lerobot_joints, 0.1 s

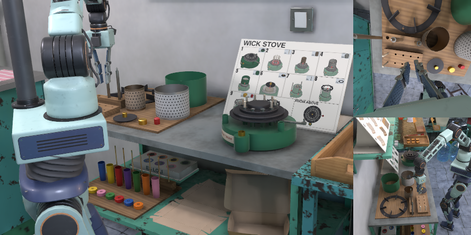R joints -78 45 -7 75 5 61 10, 197 573 1006, 0 -1 -100, 87 -50 1, 17. Torso joints 426. Base. Camera -43 -1182 1408, 27 91 -31, 95 -30 -5
{"j1.pos": -78.1, "j2.pos": 45.2, "j3.pos": -7.0, "j4.pos": 75.0, "j5.pos": 5.4, "j6.pos": 60.6, "j7.pos": 10.5, "grip.pos": 12, "t1.pos": 426.3, "forward.pos": 0.0, "left.pos": 0.0, "turn_left.pos": 0.0}

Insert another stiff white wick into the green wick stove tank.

{"j1.pos": -81.0, "j2.pos": 51.1, "j3.pos": -6.4, "j4.pos": 64.9, "j5.pos": 5.4, "j6.pos": 64.4, "j7.pos": 14.7, "grip.pos": 13, "t1.pos": 426.3, "forward.pos": -0.1, "left.pos": 0.0, "turn_left.pos": 0.0}
